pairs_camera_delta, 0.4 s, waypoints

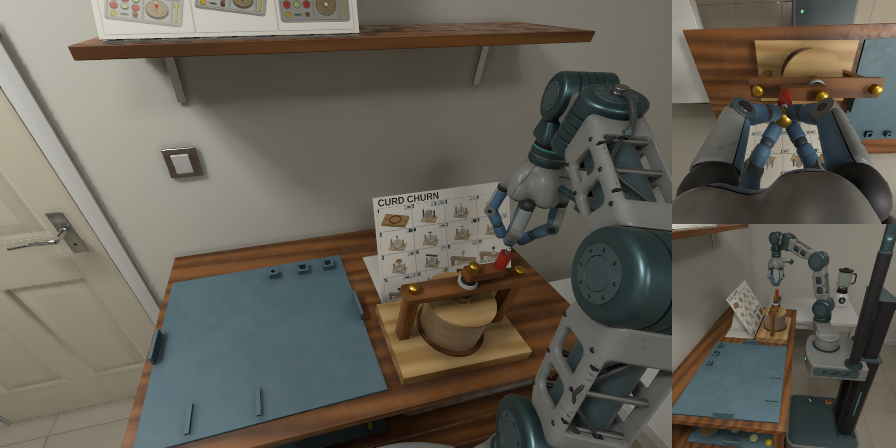R 353 20 598, 0 79 62, -83 -34 44, 15, tips 0 -17 157, 17 0 157, 0 17 157, -17 0 157. Base. Head -13 38. Camera 706, 0 -79 -62

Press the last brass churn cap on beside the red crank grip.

position x=+2 y=+12 z=-2 rotation rx=+0.1 ry=+0.0 rz=+0.0 grip=-14 thumb thumb_x=+0 thumb_y=+18 thumb_z=-10 index index_x=-27 index_y=+0 index_z=-18 middle middle_x=+0 middle_y=-29 middle_z=-19 ring ring_x=+27 ring_y=+0 ring_z=-17 | base forward=+0 left=+0 turn_left=+0.0 | head pan=+0.2 tilt=-0.1
